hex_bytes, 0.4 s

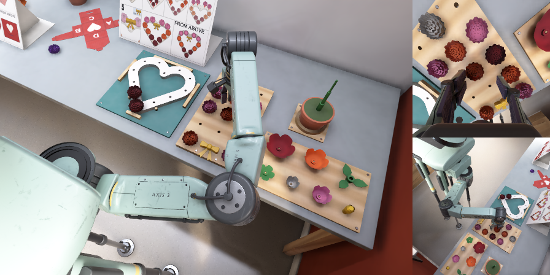R 76 674 489, -1 100 0, 38 0 -92, 63. Base. Camera 1590, -1 87 49, 100 1 0

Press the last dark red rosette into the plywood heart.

9E59868E18058048E2794800800800
